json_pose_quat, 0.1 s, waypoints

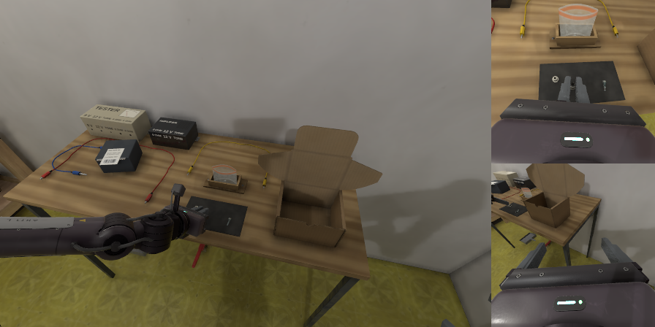R 318 -363 144, 79 48 -38, 54 -84 5, 110. L 476 232 44, 75 -13 -65, -16 -99 1, 9. Base. Head 13 44. Camera 133 18 616, 70 16 -70, 22 -97 0
{"right": {"position": [0.318, -0.363, 0.144], "rotation": [0.137, -0.794, -0.248, -0.538], "gripper": 0.110}, "left": {"position": [0.476, 0.232, 0.044], "rotation": [0.039, 0.905, -0.069, 0.417], "gripper": 0.009}, "base": [0.000, 0.000, 0.000], "head": [0.225, 0.769]}

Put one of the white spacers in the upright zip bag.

{"right": {"position": [0.318, -0.363, 0.143]}, "left": {"position": [0.521, 0.223, 0.079], "rotation": [0.028, 0.949, -0.051, 0.309], "gripper": 0.000}, "head": [0.217, 0.771]}
